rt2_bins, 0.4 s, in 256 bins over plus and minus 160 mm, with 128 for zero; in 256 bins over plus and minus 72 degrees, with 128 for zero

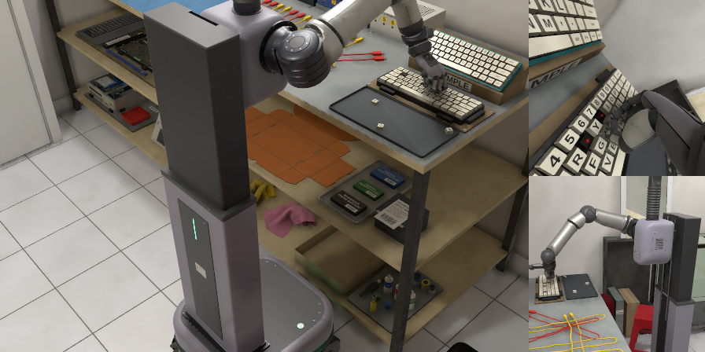R 555 -177 30, 0 0 -100, -8 -100 0, 0, tips 14 32 90, 16 47 91, 6 36 62, -8 34 56. Base. Camera -784 -1043 976, 50 60 -62, 75 -66 -4

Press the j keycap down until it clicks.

0 127 129 115 128 128 128 255 128 128 128 128 128 128 128 128 128 128 128 128 128 128 128
